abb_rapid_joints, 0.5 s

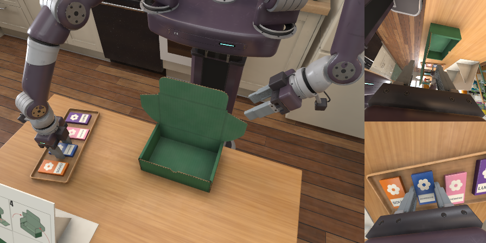R joints 22 77 16 53 0 35 -124, 518 -369 17, -1 1 -100, -98 -21 1, 45. L joints 29 11 41 108 47 52 -158, 331 191 260, 1 -64 -76, 100 1 1, 54. Torso joints 866. Base. Camera 813 163 741, -59 -21 -78, -35 94 1
T_ROB_R: MoveAbsJ [21.6,76.6,15.8,53.2,0.1,35.3,-123.9], vmax, fine, tool0;
T_ROB_R: g_MoveTo 45.3;
T_ROB_L: MoveAbsJ [28.9,11.1,41.2,107.7,46.6,51.9,-158.4], vmax, fine, tool0;
T_ROB_L: g_MoveTo 53.6;
Set_torso [865.6];
Set_base [0.0,0.0,0.0];

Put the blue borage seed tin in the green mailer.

T_ROB_R: MoveAbsJ [21.7,73.9,16.6,55.3,0.5,34.7,-124.4], vmax, fine, tool0;
T_ROB_R: g_MoveTo 35.5;
